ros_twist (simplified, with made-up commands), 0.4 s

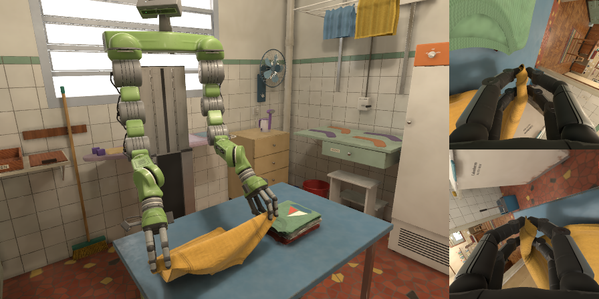R 710 -285 120, 70 -12 -71, -68 21 -71, 0, tips 19 -3 147, 18 12 148, -18 11 146, -18 -5 147. L 655 122 120, 70 12 -71, 66 28 70, 0, tips 19 8 147, 18 -7 148, -18 -8 148, -18 8 148. Base. Camera 1343 -435 599, -84 47 -26, 49 87 -2

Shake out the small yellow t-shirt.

right_twist: {linear: {x: 0.065, y: 0.009, z: -0.010}, angular: {x: -0.02, y: -0.05, z: 0.00}}
right_gripper: {position: 0.000}
right_thumb: {thumb_x: 0.000, thumb_y: 0.000, thumb_z: 0.000}
right_index: {index_x: 0.000, index_y: 0.000, index_z: 0.000}
right_middle: {middle_x: 0.000, middle_y: 0.000, middle_z: 0.000}
right_ring: {ring_x: 0.000, ring_y: 0.000, ring_z: 0.000}
left_twist: {linear: {x: 0.067, y: 0.005, z: -0.010}, angular: {x: 0.03, y: -0.06, z: -0.02}}
left_gripper: {position: 0.000}
left_thumb: {thumb_x: 0.000, thumb_y: 0.000, thumb_z: 0.000}
left_index: {index_x: 0.000, index_y: 0.000, index_z: 0.000}
left_middle: {middle_x: 0.000, middle_y: 0.000, middle_z: 0.000}
left_ring: {ring_x: 0.000, ring_y: 0.000, ring_z: 0.000}
cmd_vel: {linear: {x: 0.000, y: 0.000}, angular: {z: 0.000}}
